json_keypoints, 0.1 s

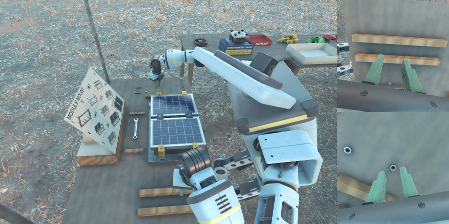R 605 -521 844, 0 -1 -100, -60 -80 1, 27. L 365 331 989, 1 0 -100, 100 1 1, 34. Base. Camera 405 607 1643, 8 -72 -69, -99 -10 0
{"right": {"points": [606.0, -520.0, 963.6, 619.6, -501.9, 843.4, 591.2, -539.3, 843.8]}, "left": {"points": [363.1, 331.7, 1108.6, 391.5, 331.4, 988.9, 337.6, 331.1, 988.3]}, "base": [0.0, 0.0, 0.000]}

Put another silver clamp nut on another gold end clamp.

{"right": {"points": [605.4, -520.0, 945.6, 619.1, -502.0, 825.4, 590.7, -539.4, 825.7]}, "left": {"points": [363.3, 331.3, 1108.5, 391.7, 331.3, 988.9, 337.7, 330.9, 988.2]}, "base": [0.1, -0.2, 0.000]}
